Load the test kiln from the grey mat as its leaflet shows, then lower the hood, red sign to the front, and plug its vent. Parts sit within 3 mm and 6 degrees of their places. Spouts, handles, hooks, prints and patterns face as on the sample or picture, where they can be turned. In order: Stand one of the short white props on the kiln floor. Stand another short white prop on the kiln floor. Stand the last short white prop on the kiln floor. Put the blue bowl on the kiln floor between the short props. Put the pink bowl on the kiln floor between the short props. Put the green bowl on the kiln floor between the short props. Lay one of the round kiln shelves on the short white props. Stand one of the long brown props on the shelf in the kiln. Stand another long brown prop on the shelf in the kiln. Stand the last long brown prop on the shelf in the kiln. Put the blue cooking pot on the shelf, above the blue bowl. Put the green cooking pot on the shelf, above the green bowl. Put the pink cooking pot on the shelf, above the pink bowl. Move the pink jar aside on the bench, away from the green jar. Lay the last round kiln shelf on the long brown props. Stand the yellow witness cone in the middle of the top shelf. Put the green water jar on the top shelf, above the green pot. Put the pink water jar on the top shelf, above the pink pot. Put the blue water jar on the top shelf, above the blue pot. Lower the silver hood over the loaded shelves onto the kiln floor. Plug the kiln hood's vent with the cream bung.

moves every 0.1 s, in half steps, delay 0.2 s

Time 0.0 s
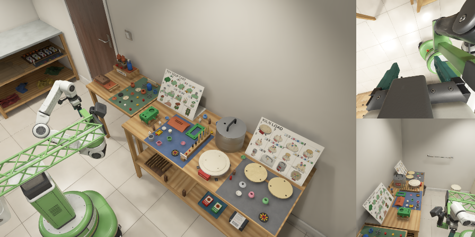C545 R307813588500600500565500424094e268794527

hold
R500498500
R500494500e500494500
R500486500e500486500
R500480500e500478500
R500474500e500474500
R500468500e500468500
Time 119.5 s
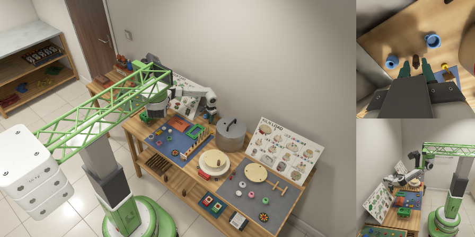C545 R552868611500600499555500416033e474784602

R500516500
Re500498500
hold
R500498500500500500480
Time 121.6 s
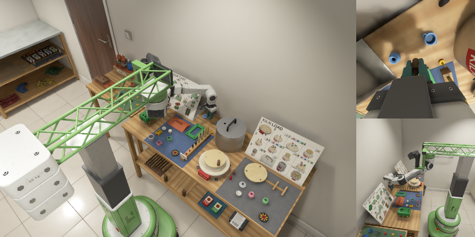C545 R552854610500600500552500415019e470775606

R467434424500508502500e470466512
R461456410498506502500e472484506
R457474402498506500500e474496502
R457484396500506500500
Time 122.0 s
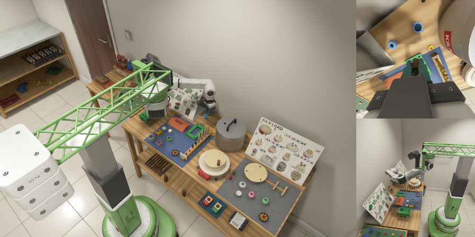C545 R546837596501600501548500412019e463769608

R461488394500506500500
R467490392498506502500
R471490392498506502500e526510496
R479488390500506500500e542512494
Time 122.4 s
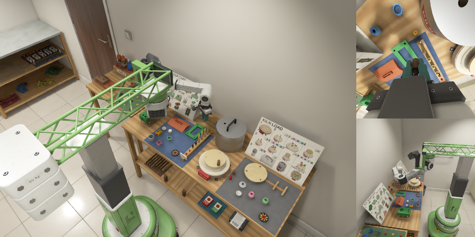C545 R537833574501600501544500410019e462771608

R487488388500506500500e562516491
R493488388498506500500e576520485
R499488388498506500500e590520479
R505488390500506500500
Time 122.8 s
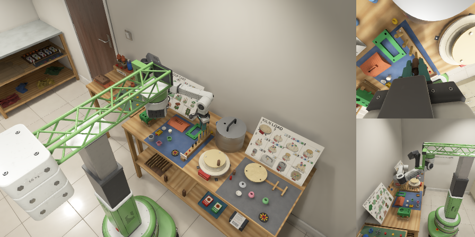C545 R532831550501600501540500408019e474774606

R511490388500506500500
R513496388e617522447
R511506392498506500500e617498443
R511524412500508500500e592498449
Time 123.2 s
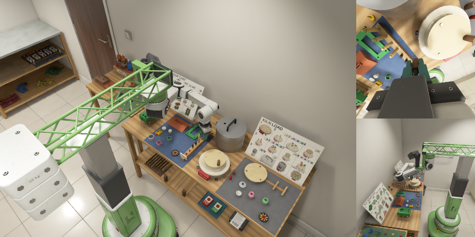C545 R534829523501600501536500407019e498779597

R509542434500506500500e558516457
R504548464498504500500
R500542488
R500524500
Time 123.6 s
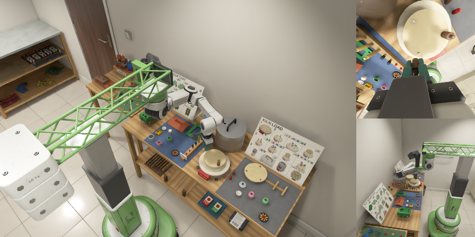C545 R535835509500600501532501405019e512781588

R500508500
hold
hold
hold
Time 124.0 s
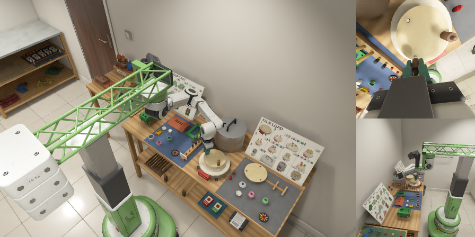C545 R536840508501600500531500405019e511783587

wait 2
R500512502
R498524502
R498526502
R500520502
R500518500
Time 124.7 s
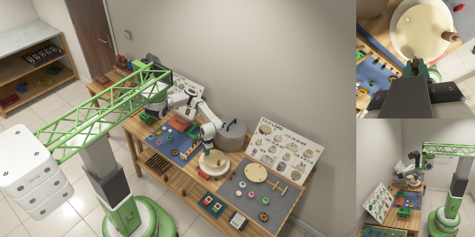C545 R535843509501600500531500405019e509784587

R500516500
R500508500
hold
hold
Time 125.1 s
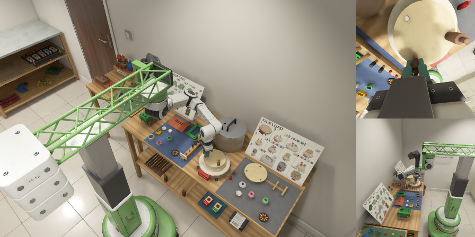C545 R535847509501600500531500405019e508786587

hold
hold
R500500500500500500510
hold
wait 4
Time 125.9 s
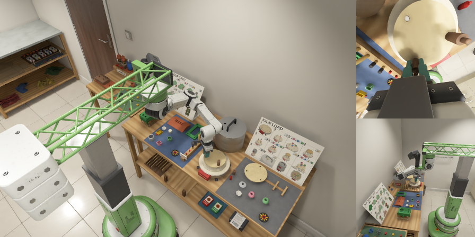C545 R535847509501600500531500405028e508786587

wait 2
R500478500
R500456500e516474502
R500442498500504500500e520468504
R504440500500510500504
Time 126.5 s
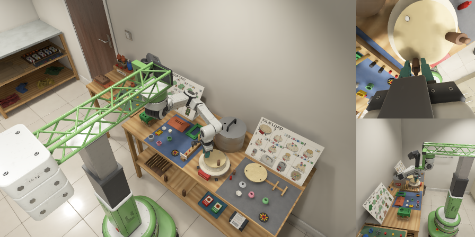C545 R535844509501600500531500405029e510783588

R522454502500518500500
R544474504502526500500
R574500507502530502500
R596518505500530500500
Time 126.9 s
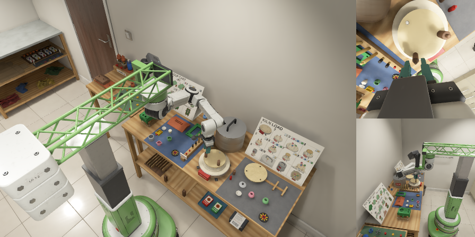C545 R540833509501600500519500402033e514777588

R604530495498534500500
R602534483500536500500e552490457
R594538461500538500500e561496441
R587538443500538498500e563502429
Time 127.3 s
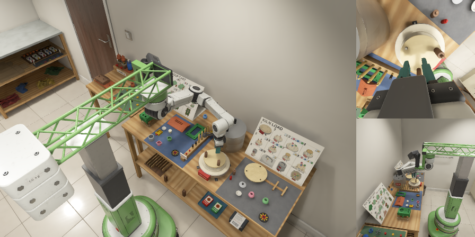C545 R562838508499600500494500400033e523774581

R575540429500534498500e561508419
R565542425500530498500e555512415
R549546436500530498500
R530550456500530498500
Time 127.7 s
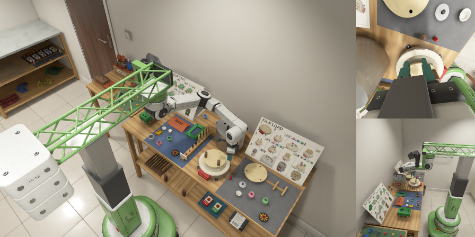C545 R577846496499600500471500404033e536776564

R514546478500520500500
R504538492500510500500
R500522500
hold
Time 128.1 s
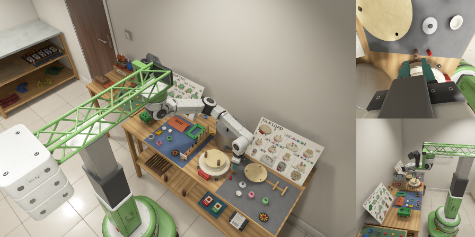C545 R582855488499600501455500411033e539780556

R500500500
hold
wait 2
R500512500
R500524500498500498500
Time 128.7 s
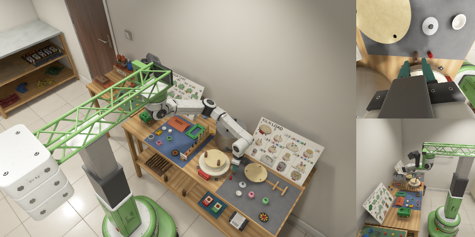C545 R582857488500600501454500411033e539780556

R498532500
R498534500500500500500e498512492
R498536498e498512488
R500534500e496514490
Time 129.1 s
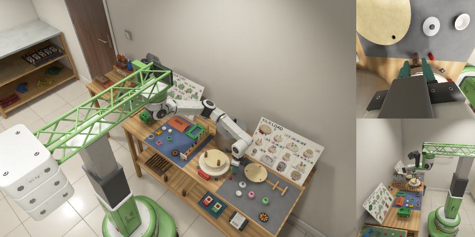C545 R582863488500600500454500411033e538783555

R500532500e496514492
R500528500
R500516500
hold
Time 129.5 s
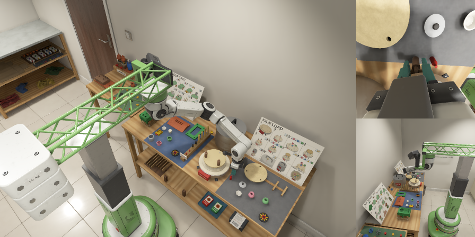C545 R582870488500600500454500411033e537786553

hold
R500498500500500500480
hold
hold
hold
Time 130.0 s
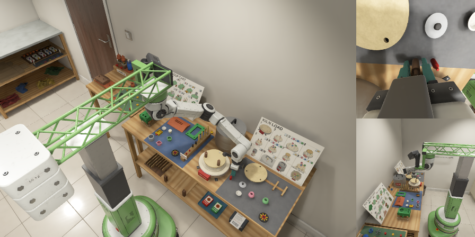C545 R582872488500600500454500411031e537787552

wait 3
R500500500500500500492
hold
hold
R500480500
R498456500
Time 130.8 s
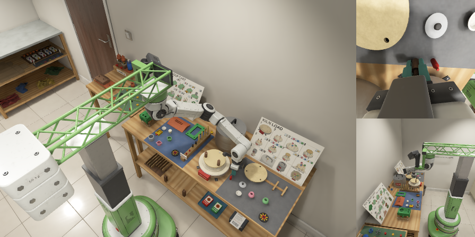C545 R582872488500600500454500411019e537787552

R494430506
R486414516e502456540
R476408532e493452554
R464416546e481458564
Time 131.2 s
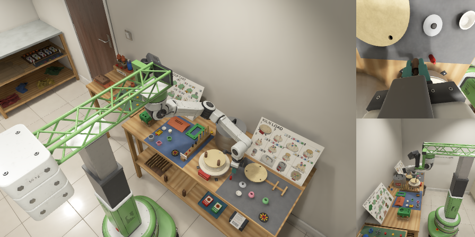C545 R581861489500600500454500411019e537780558

R453428558e467464574
R445438565e457470576
R441446569e449472576
R443456569e445476571
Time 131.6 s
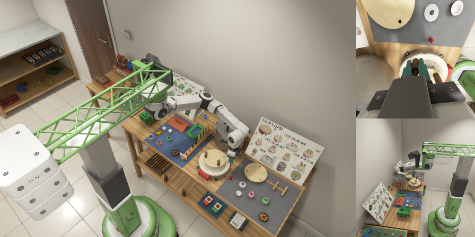C545 R573843500501600500454500411019e531772573

R449474562e447482561
R460492550
R476512530
R490526512
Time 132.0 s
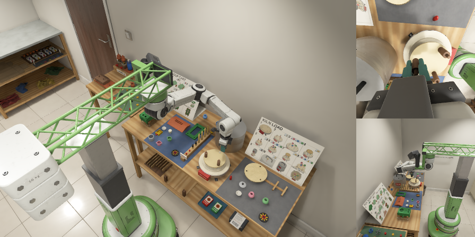C545 R562835514500600500454500411019e520769587

R498522502
hold
hold
hold
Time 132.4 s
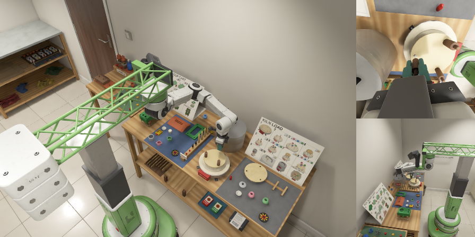C545 R560839517500600500454500411019e518771587

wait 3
R500512500
R502526500
R500528500
R500522500
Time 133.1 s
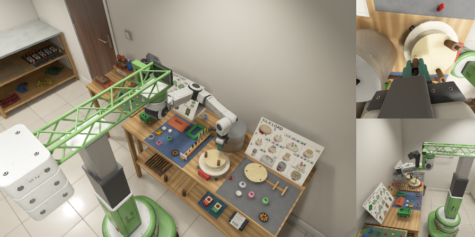C545 R560842517500600500454500411019e518772587

R500518500
R500516500
R500510500
hold
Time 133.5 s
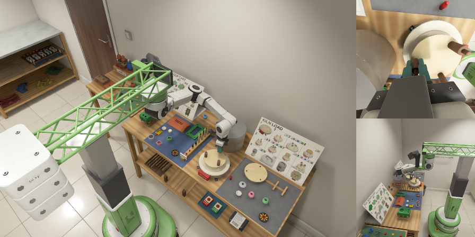C545 R560847517500600500454500411019e517775586

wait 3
R498500498500500500510
hold
hold
R500498500
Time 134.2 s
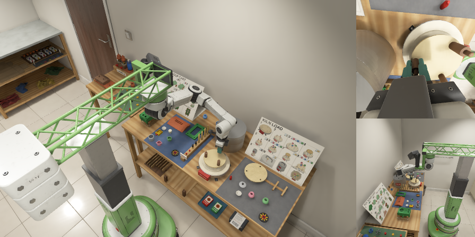C545 R560847517500600500454500411019e517775586

hold
hold
hold
hold
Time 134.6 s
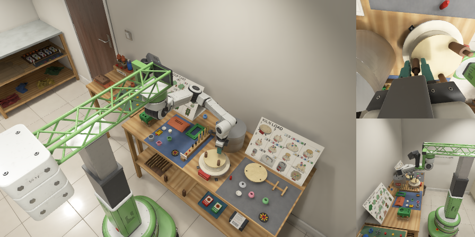C545 R560847517500600500454500411029e517775586

R500478500e504482504
R500454500e506470508
R500436500e506464510
R500426500500502500500e508460508
R500410500500508500500e510450508
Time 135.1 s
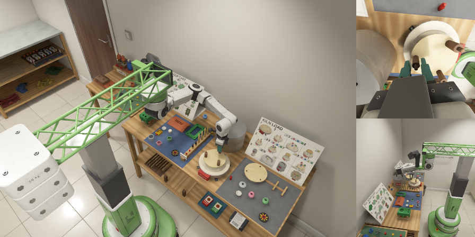C545 R560839517500600500454500411029e518770587

R500396500500514500500e510442508
R500390504500516500500e506436510
R504392512500518500520e500436512
R514408532500520500500
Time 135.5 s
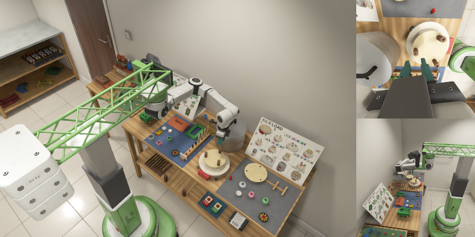C545 R560814517501600500445500416029e520758590

R521428554500520500500
R531460578500520500500
R537490594502520500500
R539516600502518500500e456500530
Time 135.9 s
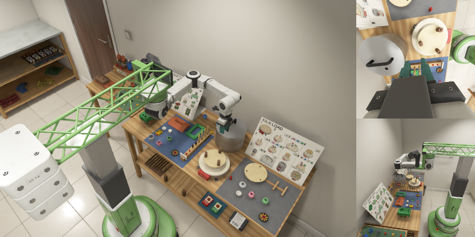C545 R565802528501600500435500424038e515749594

R537526600500516500500e458506526
R529530604500516500500e464512520
R523532604500516500500e462516520
R513532606502516500500e460512520
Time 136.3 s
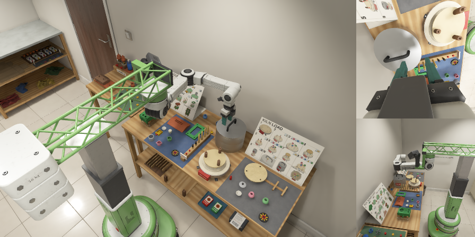C545 R572806550500600500425500433049e506750600

R505532606502516500500e456512520
R497532606500516498500e454510520
R491532606500516498500
R483534606502516500500
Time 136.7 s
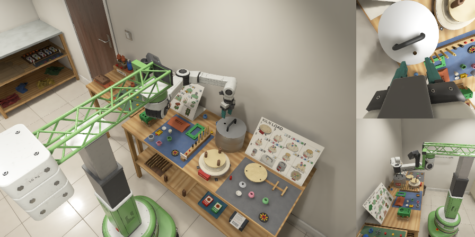C545 R574814576500600499417500444049e497753604

R479538600502518500500
R479552592500518500500
R481568582500518500500
R485586564502518498500e484540498
